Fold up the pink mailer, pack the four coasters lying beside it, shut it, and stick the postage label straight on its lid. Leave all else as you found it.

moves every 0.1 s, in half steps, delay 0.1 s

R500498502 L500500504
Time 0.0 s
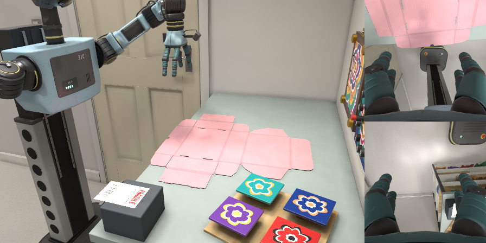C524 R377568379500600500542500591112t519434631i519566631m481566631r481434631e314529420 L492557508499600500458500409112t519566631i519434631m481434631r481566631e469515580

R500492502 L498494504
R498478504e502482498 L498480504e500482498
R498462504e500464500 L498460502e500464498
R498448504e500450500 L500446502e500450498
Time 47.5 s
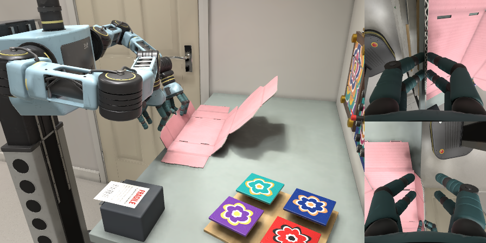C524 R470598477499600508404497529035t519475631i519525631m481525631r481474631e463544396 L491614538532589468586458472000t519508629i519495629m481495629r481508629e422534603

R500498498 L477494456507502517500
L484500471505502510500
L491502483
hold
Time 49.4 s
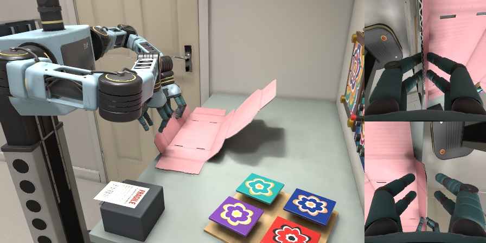C524 R471600477499600508404497527032t519476631i519524631m481524631r481476631e463545396 L487613530522593471590469470000t519508629i519494629m481494630r481508629e428539601

R500562504497496490500t500503500i500497500m500497500r500503500
R496546504495496484500t500506498i500491497m500491497r500510497
R496526502491492479500t500503501i500498501m500498501r500502501
R494510502490490475500t500504499i500493498m500493498r500507498
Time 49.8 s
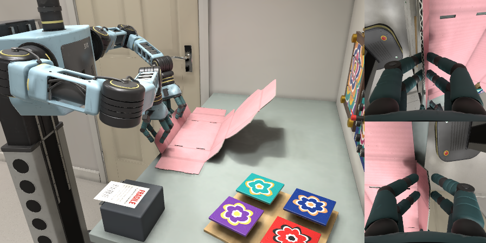C524 R472611478504600506403502525019t519482630i519517630m481517630r481483630e463550399 L487613530522593471590469470000t519508629i519494629m481494629r481508629e428539601

R494502502488486473500t500511496i500483493m500483493r500517493
R498498500486478473500t500503500i500498501m500498501r500501501
R506494500478460476500t500505499i500492498m500493498r500508497
R514492501467440478500t500511495i500483491m500484491r500520489
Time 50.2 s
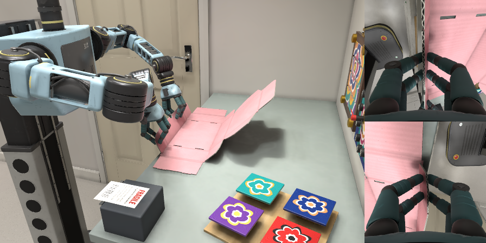C524 R472613478518598501403518517002t519490628i519508627m481507627r481491628e464548402 L487613530522593471590469469000t519508629i519494629m481494629r481508629e428539601

R520490501461426479500m500482490
R522488502457418481500t500506497i500487493m500488494r500516492
R522488506457416485500t500504498i500490495m500491496r500513494
R522490508457414491500t500503499i500491496m500493497r500511495
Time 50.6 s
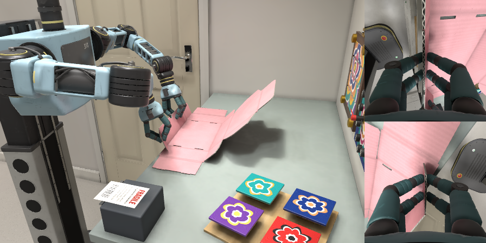C524 R476611479532594491408529475000t519493628i519507628m481505627r481492628e466542409 L487613530522593471590469469000t519508629i519494629m481494629r481507629e429539601

R523490514456414495500t500503499i500492496m500494497r500511495
R523492518456414499500t500502499i500492496m500495498r500510496
R523492520456414501500i500493496m500496498r500510496
R523492522456414503500t500501499m500497498r500509496
